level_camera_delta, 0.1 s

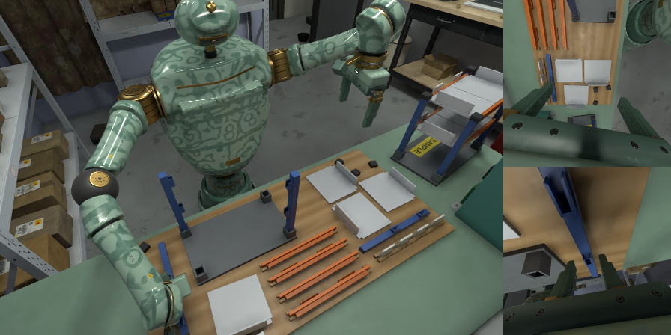R -260 748 290, -25 82 52, -90 0 -43, 40. L 249 406 598, -1 100 1, -25 -1 97, 110. Base. Camera 813, -3 71 70, 100 5 0

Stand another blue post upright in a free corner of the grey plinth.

R500525500500499500500 L500500500
